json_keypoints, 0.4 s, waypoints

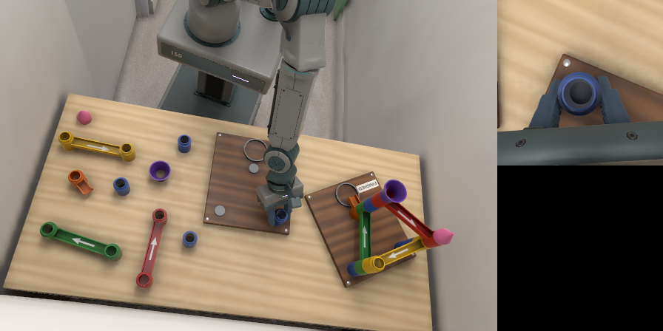R 514 366 806, 38 32 -87, 64 -77 0, 36. Base. Camera 818 200 1769, -40 4 -92, -30 94 17
{"arm": {"points": [467.8, 327.8, 910.4, 496.1, 387.1, 806.2, 531.6, 344.2, 806.3]}, "base": [0.0, 0.0, 0.000]}

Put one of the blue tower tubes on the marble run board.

{"arm": {"points": [467.7, 327.9, 901.9, 499.3, 383.5, 797.8, 528.5, 348.1, 797.8]}}
